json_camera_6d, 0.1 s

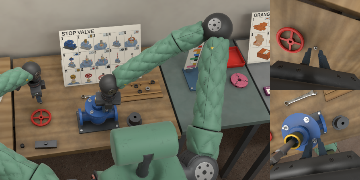R -131 92 1830, -11 55 83, 99 -2 14, 19. L -479 37 1950, -3 60 80, -24 -78 57, 25. Base. Camera 2437, 10 -61 -79
{"right": {"position": [-0.131, 0.092, 1.830], "rotation": [-0.090, -0.832, 0.548, 0.990, -0.016, 0.138], "gripper": 0.019}, "left": {"position": [-0.479, 0.037, 1.950], "rotation": [-0.970, 0.178, -0.163, -0.240, -0.782, 0.575], "gripper": 0.025}, "base": [0.000, 0.000, 0.000]}

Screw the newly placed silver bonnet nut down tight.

{"right": {"position": [-0.130, 0.091, 1.831], "rotation": [0.018, -0.834, 0.551, 0.995, 0.068, 0.070], "gripper": 0.027}, "left": {"position": [-0.479, 0.037, 1.950], "rotation": [-0.971, 0.177, -0.163, -0.240, -0.783, 0.575], "gripper": 0.025}, "base": [0.000, 0.000, 0.000]}
